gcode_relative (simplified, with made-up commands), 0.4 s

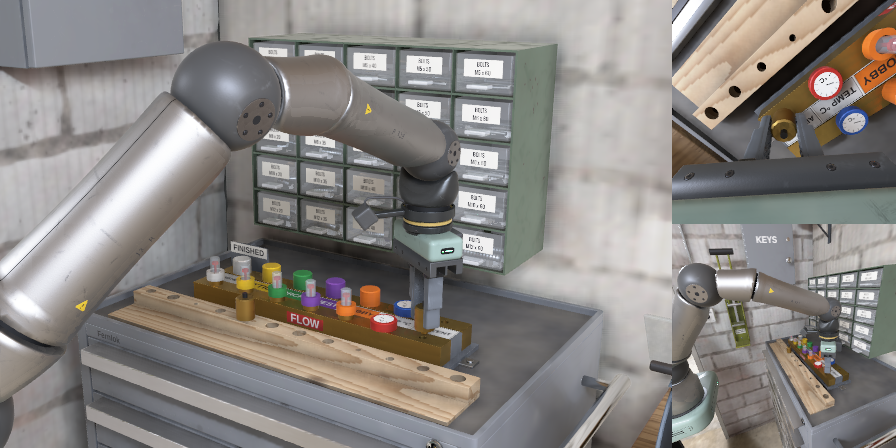R 606 -192 64, 1 0 -100, 59 80 0, 27. Camera -329 -656 493, 81 52 -28, 54 -84 0

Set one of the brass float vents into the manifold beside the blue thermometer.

G91 G1 X-0.1 Y-0.7 Z-8.4 A0.0 B0.0 C0.0 S23.3
